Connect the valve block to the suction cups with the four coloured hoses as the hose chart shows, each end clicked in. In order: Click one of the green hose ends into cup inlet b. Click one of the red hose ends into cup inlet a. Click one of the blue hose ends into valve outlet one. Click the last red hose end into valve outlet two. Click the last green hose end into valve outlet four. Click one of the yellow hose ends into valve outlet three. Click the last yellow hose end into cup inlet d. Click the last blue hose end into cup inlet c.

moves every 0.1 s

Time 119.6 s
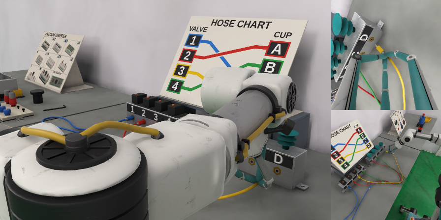C517 R552588422536580547450559437000t500498696i506501700m494500700e482533309

R505497509501506498500
R506497511501507498500
R505498509501507498500
R503498505501505499500
hold
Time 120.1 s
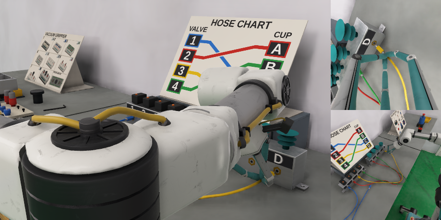C517 R554588425541579546446561442000t500498696i506501700m494500700e484531312

hold
hold
hold
R500498502
R502498504
R503499505501500499500
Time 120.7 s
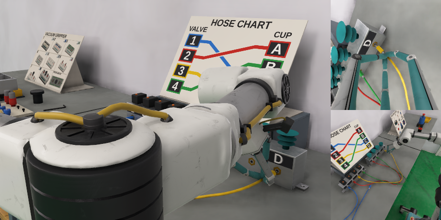C517 R555588426542579545446562443000t500498696i506501700m494500700e485530313

R503500505501500497500
R504500505
R505499506
R506497508
R508497509
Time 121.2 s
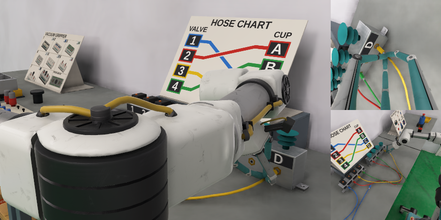C517 R557588427543578546447563443000t500499695i505502700m494501700e486529314

R508496510
R508497509
R508496509
R509496509
R509497510t500529484
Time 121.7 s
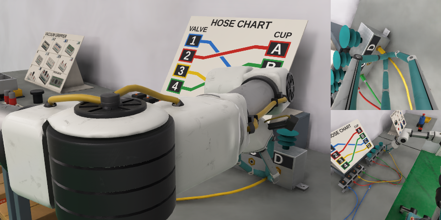C517 R559588429543578545446562443000t500501695i505504701m494503700e488527317

R508497510
R507498509
R507497508
hold
hold
